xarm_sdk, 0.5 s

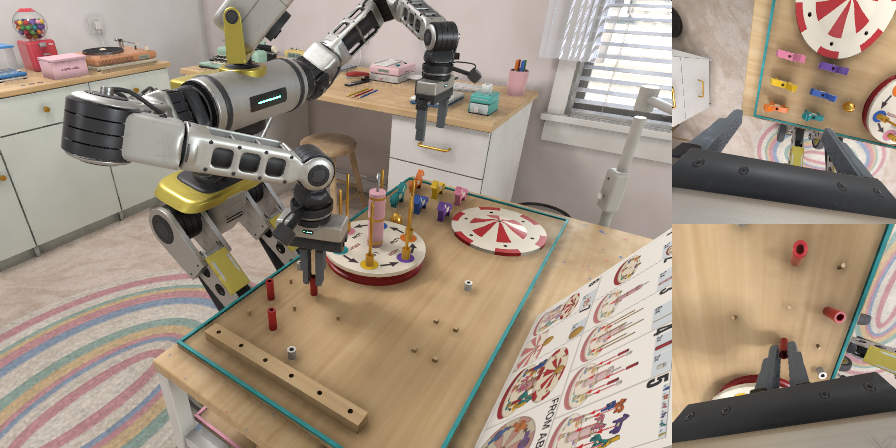R 395 -225 48, 0 0 -100, -94 -33 0, 12. L 384 270 185, 0 0 -100, 0 -100 0, 110. Base. Camera 793 -739 527, -49 72 -50, 83 56 0
right.set_servo_cartesian([395.4, -225.3, 48.0, 179.7, 0.1, -70.5])
right.set_gripper_position(93)
left.set_servo_cartesian([384.3, 269.7, 185.1, 180.0, 0.0, 0.0])
left.set_gripper_position(850)
base.move(0.0, 0.0, 0.0)

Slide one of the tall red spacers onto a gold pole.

right.set_servo_cartesian([392.7, -205.4, 111.0, 179.8, 0.1, -70.3])
right.set_gripper_position(70)
left.set_servo_cartesian([384.4, 269.5, 185.2, 180.0, 0.0, 0.0])
